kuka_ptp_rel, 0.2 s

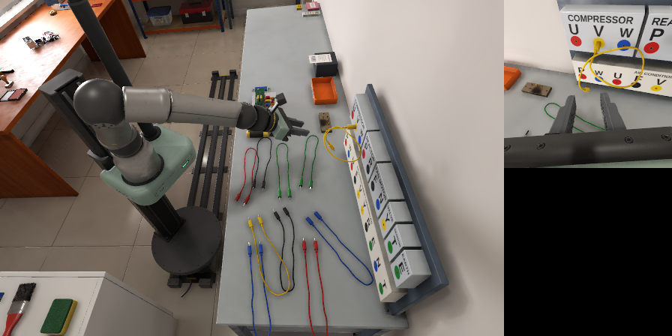R joints 27 38 68 120 -144 15 -71, 544 328 1061, 55 63 -54, 75 -66 -1, 34. Torso joints 532. Base. Camera 809 -284 1710, -39 48 -79, 84 53 -10

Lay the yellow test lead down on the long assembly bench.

PTP_REL {A1 -14.68, A2 -4.92, A3 -10.31, A4 -2.32, A5 15.87, A6 6.52, A7 -0.35}
SET_torso({t1 -1.2})
